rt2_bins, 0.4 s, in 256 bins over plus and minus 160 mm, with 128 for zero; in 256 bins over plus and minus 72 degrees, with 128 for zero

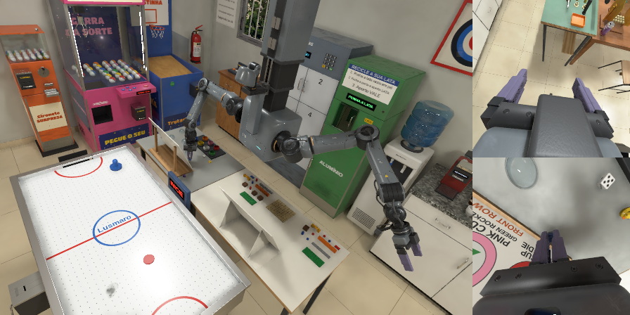R 186 -542 49, 0 0 -100, -84 54 0, 10. L -49 892 453, -10 70 -71, 99 14 0, 94. Base. Camera 968 933 1322, -52 -61 -60, -82 56 13

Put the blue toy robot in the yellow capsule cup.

0 95 99 142 128 128 183 234 128 128 128 128 128 128 0 128 128 128
